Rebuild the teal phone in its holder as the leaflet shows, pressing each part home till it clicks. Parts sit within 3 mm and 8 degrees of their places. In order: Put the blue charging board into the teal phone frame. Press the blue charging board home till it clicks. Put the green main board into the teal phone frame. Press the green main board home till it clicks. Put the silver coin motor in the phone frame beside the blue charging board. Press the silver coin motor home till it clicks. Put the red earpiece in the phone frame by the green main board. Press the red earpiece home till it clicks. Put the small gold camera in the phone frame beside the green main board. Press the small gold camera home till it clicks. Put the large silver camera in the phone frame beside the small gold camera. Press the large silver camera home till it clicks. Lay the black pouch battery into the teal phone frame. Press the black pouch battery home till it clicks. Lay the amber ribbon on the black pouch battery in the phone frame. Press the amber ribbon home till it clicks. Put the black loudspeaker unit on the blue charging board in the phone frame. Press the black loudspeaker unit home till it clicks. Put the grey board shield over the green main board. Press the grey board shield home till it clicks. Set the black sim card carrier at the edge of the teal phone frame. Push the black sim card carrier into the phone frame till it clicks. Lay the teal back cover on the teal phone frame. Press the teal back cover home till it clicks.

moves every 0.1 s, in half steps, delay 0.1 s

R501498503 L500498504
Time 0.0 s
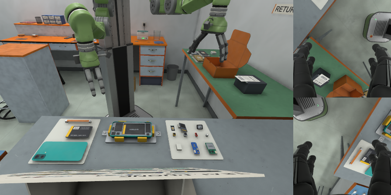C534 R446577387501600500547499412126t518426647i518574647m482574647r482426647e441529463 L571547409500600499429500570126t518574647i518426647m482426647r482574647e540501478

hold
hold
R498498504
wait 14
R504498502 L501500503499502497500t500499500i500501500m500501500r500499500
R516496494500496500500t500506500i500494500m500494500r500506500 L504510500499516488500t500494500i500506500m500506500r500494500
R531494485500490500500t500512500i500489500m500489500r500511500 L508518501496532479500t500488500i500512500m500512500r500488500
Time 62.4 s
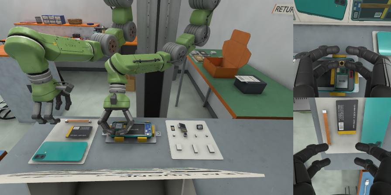C534 R422590349500600500500500400052t518466633i518534633m482534633r482466633e455542417 L478600336502579438400500497012t518515631i518486631m482486631r482514631e537551423

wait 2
L502494501
L502488501t500502500i500497500m500498500r500502500
L503484503t500508500i500492500m500492500r500508500
L503486503t500513501i500487500m500487500r500513500
Lt500512500i500488500m500487500r500512500
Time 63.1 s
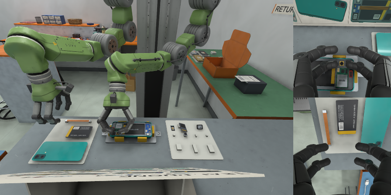C534 R422590349500600500500500400052t518466633i518534633m482534633r482466633e455542417 L478598336502579438400500497020t518518631i518482631m482483631r482518631e537551423

hold
Li500496500
hold
hold
L508498501500500496500
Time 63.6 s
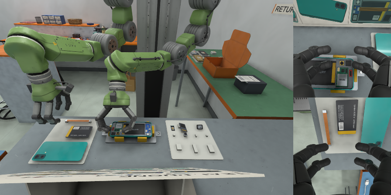C534 R422590349500600500500500400052t518466633i518534633m482534633r482466633e455542417 L478597336502579438400500497044t518530631i518470631m482470631r482530631e537551423

L515498500500502491500
L524496500500502485500
L530498500501502478500
L526498501500502480500
L519498502499500487500
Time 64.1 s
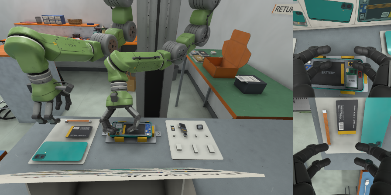C534 R422590349500600500500500400052t518466633i518534633m482534633r482466633e455542417 L483597335511578439401513499044t518530631i518470631m482470631r482530631e537550422

L510502502
L504508502
L500516500500506500500
L496520498500512500500
L498526499500514500500
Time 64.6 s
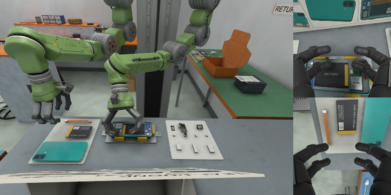C534 R422590349500600500500500400052t518466633i518534633m482534633r482466633e455542417 L484599335512577438401517502044t518530631i518470631m482470631r482528629e537550422

L503534499501512498500r500503502
L506542501501510498500r500505504
L508550501502510496500r500508506
L512552503502508495500r500510509
L515552505r500513511
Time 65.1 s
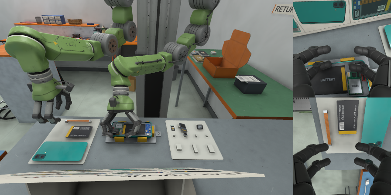C534 R422590349500600500500500400052t518466633i518534633m482534633r482466633e455542417 L482600333503577436402515512044t518530631i518470631m482470631r482522623e539551422

Lr500516513
Lr500518514
Lr500521515
Lm500501500r500522515
L517546505500498491500m500501500r500523514
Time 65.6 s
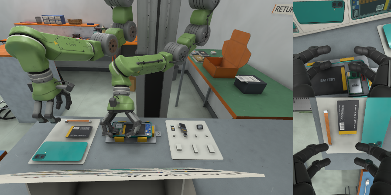C534 R422589350500600500500500400052t518466633i518534633m482534633r482466633e455542417 L482600333502578437402513514044t518530631i518470631m482470631r482522624e539551422

L520520509500486491500r500524514
L521492512500474491500r500524512
L514482508499478493500
L509478504496488494500t500496500i500503500m500503500r500503503
L526484505497496497500t500490500i500509500m500508500r500489497
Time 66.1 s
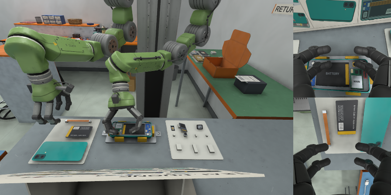C534 R422590348500600501500501400052t518466633i518534633m482534633r482466633e455542417 L485596335513578439401517500042t518529631i518471631m482471631r482541637e537549422

L551490509497498501500t500489500i500511500m500511500r500485495
L578498511499500506500t500497500i500505500m500505500r500489496
L596500510498500510500t500500499i500505500m500505500r500493498
L603502509498500510500t500500499r500493499
L602502508499500508500t500499500r500494499
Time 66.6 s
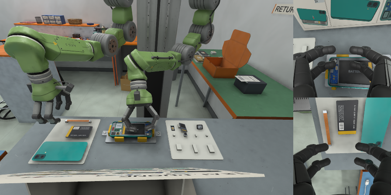C534 R422590349500600500500500400052t518466633i518534633m482534633r482466633e455542417 L506596337508578438401510500024t518521630i518481631m482481631r482522631e553555432

L600502507501500507500t500498501
L601502510501498507500t500500499i500503499m500503499r500497499
L601502510499498508500t500498499i500504498m500505498r500496498
L599504509499500508500t500500499i500500499m500501500r500499500
L586508508499500506500t500498501i500498501m500498501
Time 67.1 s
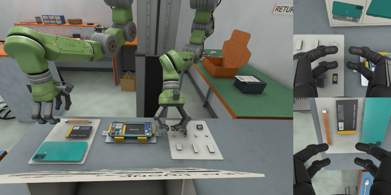C534 R422590349500600500500500400052t518466633i518534633m482534633r482466633e455542417 L530596339502579438400503500019t518519630i518485630m482485629r482517630e566557443

L567512508t500499501
L541514505
L523510503500500500500r500501500
L511506500
L504502502
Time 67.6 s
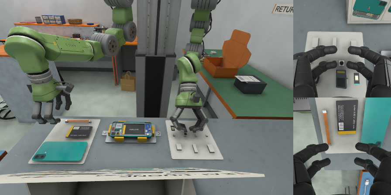C534 R422590349500600500500500400052t518466633i518534633m482534633r482466633e455542417 L543599340500579438400500500020t518518631i518482631m482482631r482518630e570557451

hold
hold
L501508503500496500500
L501516503500494500500
L501518503
L501516503500498500500
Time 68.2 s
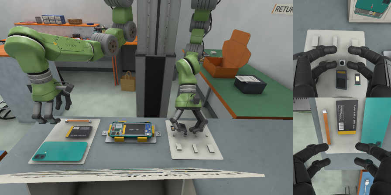C534 R422590349500600500500500400052t518466633i518534633m482534633r482466633e455542417 L544601340502579439400500498020t518518631i518482631m482482631r482518630e570558450

L501512503
L501508503
hold
hold
L500498500t500497500i500503500m500503500r500497500
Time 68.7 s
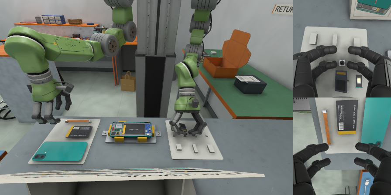C534 R422590349500600500500500400052t518466633i518534633m482534633r482466633e455542417 L544604340502579439400500497020t518518631i518482631m482482631r482518630e570559451

Lt500495500i500505500m500505500r500495500
Lt500495500i500505500m500505500
Lt500496500i500505500m500505500r500495500
Lt500497500i500505500m500505500r500495500
Lt500497500i500505500m500505500r500495500
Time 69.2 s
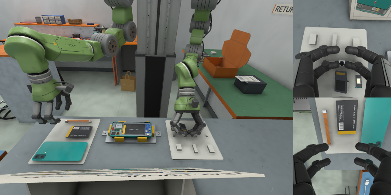C534 R422590349500600500500500400052t518466633i518534633m482534633r482466633e455542417 L543604340502579439400500497008t518512631i518488631m482488631r482512631e570559450

Lt500497500i500506500m500500499r500500499
Lt500496500i500505500m500500499r500500499
Lt500496500
Lt500496500
Lt500500499i500503498m500502499r500498499
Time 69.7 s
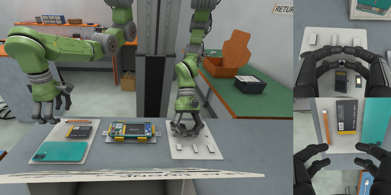C534 R422590349500600500500500400052t518466633i518534633m482534633r482466633e455542417 L543604340502579439400500497000t518507631i518494632m482488631r482512631e570559450

L501494503t500500498i500504497m500504498r500496498
L501486503t500499498i500505497m500505498
L501476503
L502472501
L502482501
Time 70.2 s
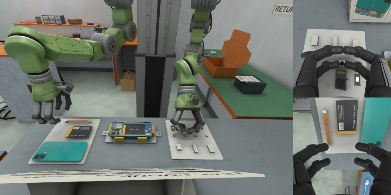C534 R422590349500600500500500400052t518466633i518534633m482534633r482466633e455542417 L543600340502579438400500497000t518508630i518495630m482488631r482512631e570558450

hold
hold
L487490501
L467482501
L448484499
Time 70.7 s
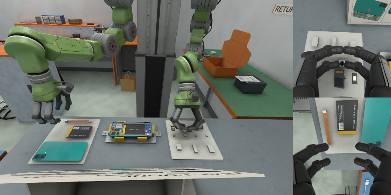C534 R422590349500600500500500400052t518466633i518534633m482534633r482466633e455542417 L541598340502579439400500497000t518508630i518495630m482488631r482512631e569557450

L431492498
L418496497499502502500
L409498497i500503498
L406498495t500499499
L404498495
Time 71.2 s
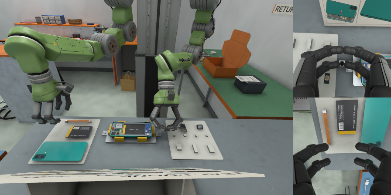C534 R422590349500600500500500400052t518466633i518534633m482534633r482466633e455542417 L520596338502579438400500497000t518508630i518495630m482488631r482512631e564557441

L405498497500502500500
L405498497
L405498497
L408498496501502503500
L414498497
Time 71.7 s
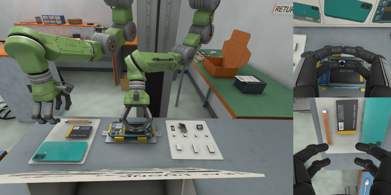C534 R422590349500600500500500400052t518466633i518534633m482534633r482466633e455542417 L493596337502579438400501498000t518508630i518496630m482488631r482512631e550555429

L422500498
L437506498499502502500
L452508499
L471506500
L487504501
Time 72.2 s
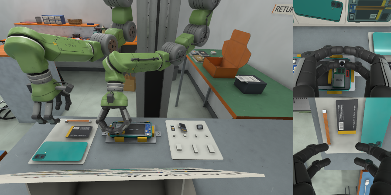C534 R422590349500600500500500400052t518466633i518534633m482534633r482466633e455542417 L475598335501579438400500499000t518508630i518496630m482488631r482512631e536551422

Li500502498
hold
hold
L501498503i500502499
hold
L501502503
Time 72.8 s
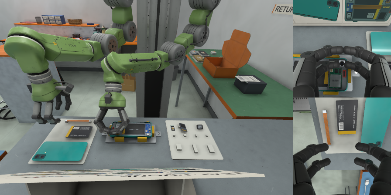C534 R422590349500600500500500400052t518466633i518534633m482534633r482466633e455542417 L474598336500579438400500499000t518508630i518495630m482488631r482512631e535550421

L501504503
hold
L504500502
Lt500501500i500499499m500503498r500497499
Lt500505500i500493500m500499499r500500499
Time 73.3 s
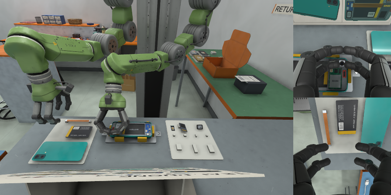C534 R422590349500600500500500400052t518466633i518534633m482534633r482466633e455542417 L474599336500579438400500499000t518508630i518495630m482488631r482512631e535551422

Lt500507501i500489501m500497500r500502500
Lm500497500r500503500
hold
Lt500501500i500498500r500501500
hold
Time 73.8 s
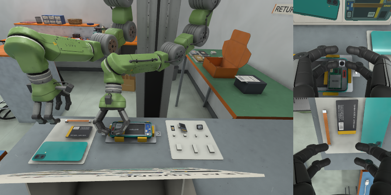C534 R422590349500600500500500400052t518466633i518534633m482534633r482466633e455542417 L474599336500579438400500499015t518515631i518484631m482485631r482515631e535551422

Li500501500
L501494503
L501488503t500502500i500498500m500497500r500503500
L502484501t500508500i500492500m500492500r500508500
L502486501t500513500i500487500m500487500r500513500
Lt500512500i500488500m500488500r500512500
Lt500507500
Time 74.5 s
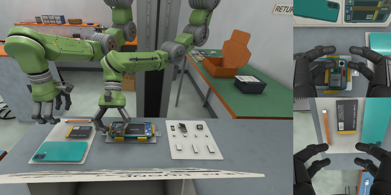C534 R422590349500600500500500400052t518466633i518534633m482534633r482466633e455542417 L473597335500579438400500499029t518523631i518478631m482478631r482522631e535550422

hold
hold
L497498503500500504500
L488498501500500509500
L480498500500500515500
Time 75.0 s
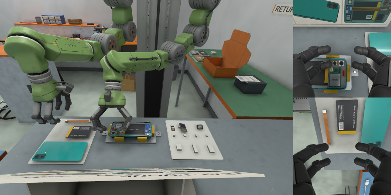C534 R422590349500600500500500400052t518466633i518534633m482534633r482466633e455542417 L473597336499579438400499499044t518530631i518470631m482470631r482530631e535550422

L474496499499500522500
L478496501500500520500
L487498501501500513500
L495504502499500506500
L499508502
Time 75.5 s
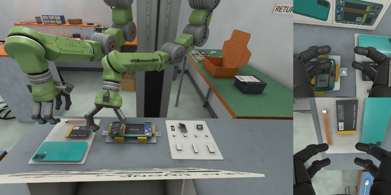C534 R422590349500600500500500400052t518466633i518534633m482534633r482466633e455542417 L467597335488578439401484499044t518530631i518470631m482470631r482530631e535551421

L504514500499496502500
L507516499499490502500
L509522500500488500500
L512532499500488500500
L513538499500488500500
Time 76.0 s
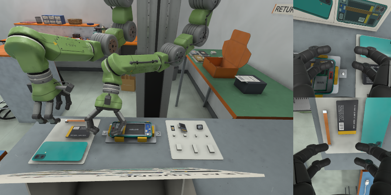C534 R422590349500600500500500400052t518466633i518534633m482534633r482466633e455542417 L467599334490577437402482493044t518530631i518470631m482472629r482530631e534552421

L513546501502490501500m500495505
L510548502503492499500m500493507
L509546504m500491510
L507546505m500489512
Lm500487513
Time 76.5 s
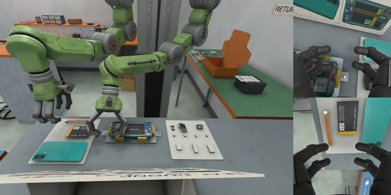C534 R422589349500600500500500400052t518466633i518534633m482534633r482466633e455542417 L469600333496578437402483487044t518530631i518470631m482476623r482530631e532551420

Lm500485514
Lm500484514
R502502496 L507542505499500502500m500482514
R514504493 L499520508499510502500
R531508490 L491496511498522504500
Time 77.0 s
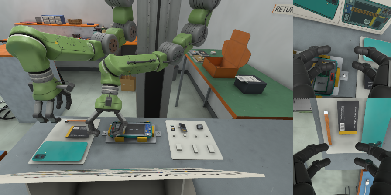C534 R422589350500600500500500400052t518466633i518534633m482534633r482466633e455542417 L469599334495578437402484487044t518530631i518470631m482475627r482530631e532551419

R550518487 L495484507498518504500m500484508
R562528488 L507480503498510504500t500496500i500503500m500500502r500497500
R562528493 L528484506502504501500t500493500i500505500m500509496r500495500
R554522497 L552492512508502497500i500505500m500512494r500495500
R538514499 L577498514515500496500i500505500m500508496r500495500
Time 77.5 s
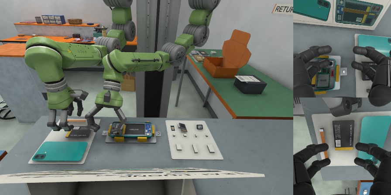C534 R436596346500600501500501400052t518466633i518534633m482534633r482466633e461547418 L470595335488580441401484499036t518525631i518474631m482471634r482526631e538552422

R522508499 L595502513520500494500t500500499i500503499m500496498
L603502515520500494500t500498499i500506498m500499498r500495499
R504500500 L605504516518500493500t500501500i500501500m500504499r500499500
L605504516518500493500i500501500m500503499r500499500
L605504514518500493500t500499499i500503499m500506498r500497498
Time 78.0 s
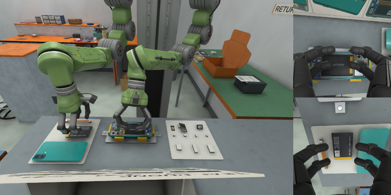C534 R440598345500600500500500400052t518466633i518534633m482534633r482466633e462547419 L494596339491588454401489497028t518523630i518479630m482473630r482521630e549553426

L607504515516500494500t500501500i500499500m500500501r500501500
L606504516516500494500t500498499i500502499m500503499r500498499
L606504516518500493500t500499501i500497501m500500501r500502501
L605504514518500493500i500498501r500502501
L605504514517500492500m500500501
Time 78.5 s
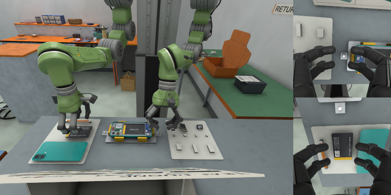C534 R441598345500600500500500400052t518466633i518534633m482534633r482466633e461547419 L525598344496595470400495497028t518523630i518479630m482477630r482521630e561552432

L606504516518500493500
L606504516521500492500
L603506515522502490500
L587512512517500492500
L568516510511500496500
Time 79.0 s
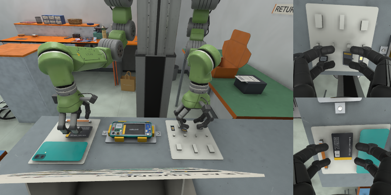C534 R441598345500600500500500400052t518466633i518534633m482534633r482466633e461547419 L551599348501599486400501498029t518523631i518478631m482477631r482522630e565549432

L544514509508500497500
L526510505
L512506503502500496500
hold
hold
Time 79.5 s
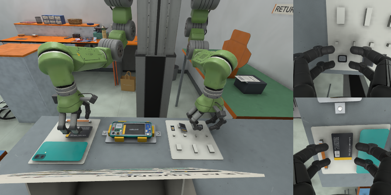C534 R441598345500600500500500400052t518466633i518534633m482534633r482466633e461548419 L562602350503600492400503498029t518523631i518478631m482477631r482522630e567549431

L500498500500500500500
hold
R499502502
R497510501
R497520501
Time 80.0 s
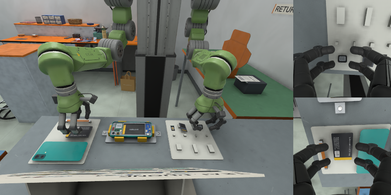C534 R441598345500600500500500400052t518466633i518534633m482534633r482466633e461548419 L562602350504600492400504498029t518523631i518478631m482477631r482522630e567549431

R495528502500498500500
R493532501
R496528500
R497522501
R499514502497500501500
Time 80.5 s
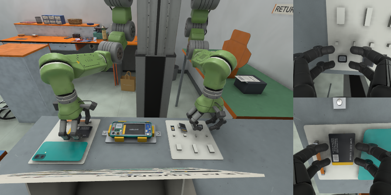C534 R439606345500600501501501400052t518466633i518534633m482534633r482466633e461551418 L561602350504600492400504498029t518523631i518478631m482477631r482522630e567549431

R499508502
R499502502
hold
Ri500497498m500497498r500503498
Ri500494498m500494498r500506498
Rr500501500
Rt500504499r500505500
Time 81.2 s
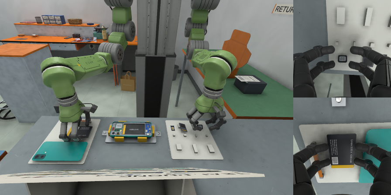C534 R439608345500600500501500400051t518466633i518533632m482533632r482467632e461552419 L562602350504600492400504498029t518523631i518478631m482477631r482522630e567549431

R501500503t500506498i500496500m500496500r500506499
R501496503r500507498
R501490503t500504499
R501482503i500494498m500494498
R501476503t500504499i500492497m500492497r500506498
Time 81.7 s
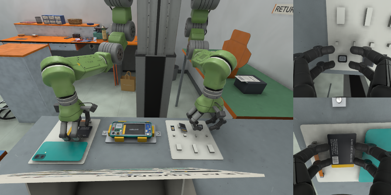C534 R439607345500600500501500400048t518468632i518532632m482532632r482469632e461552419 L562602350504600492400504498029t518523631i518478631m482477631r482522630e567549431

R501476503r500507498
R501476503t500505498i500491497m500491497r500508497
R501484503
Rt500507498i500489497m500489497r500510497
R500498500i500488496m500488496r500511496
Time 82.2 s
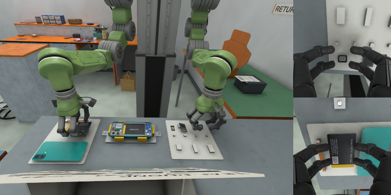C534 R439601345500600500501500400048t518468632i518532632m482532632r482469632e461550419 L562602350504600492400504498029t518523631i518478631m482477631r482522630e567549431

hold
Rt500509497i500486495m500486495r500513495
hold
R505490502
R514478502
R531472503
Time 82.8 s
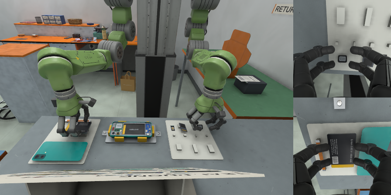C534 R439601345500600500501500400048t518468633i518532632m482532632r482469632e461549419 L561602350504600492400504498029t518523631i518478631m482477631r482522630e567549431

R553474504
R571484503
R584492502
R591498503
R592500504
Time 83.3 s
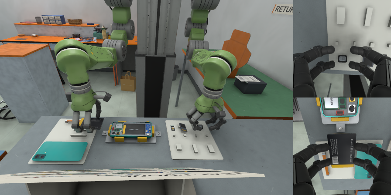C534 R455596345500600500501500400048t518468633i518532632m482532632r482469632e466549421 L562602350504600492400504498029t518523631i518478631m482477631r482522630e567549431

R592500504
R592498504
R588500504
R582504503499502497500
R569510502
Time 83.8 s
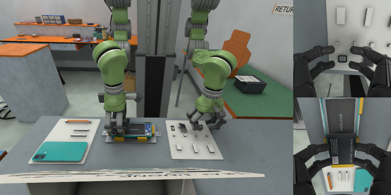C534 R480596346499600500501500400048t518468633i518532632m482532632r482469632e472551421 L562602350504600492400504498029t518523631i518478631m482477631r482522630e567549431

R549520502
R530520502500500500500
R516514503
R508506501
hold
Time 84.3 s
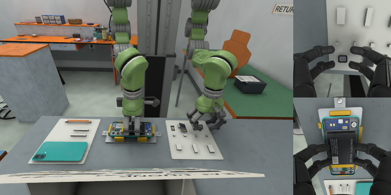C534 R492601346499600500500500400048t518468633i518532632m482532632r482469632e476553420 L562602349504600492400504498029t518523631i518478631m482477631r482522630e567549431

hold
hold
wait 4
R497502503
R497506503
R499508502
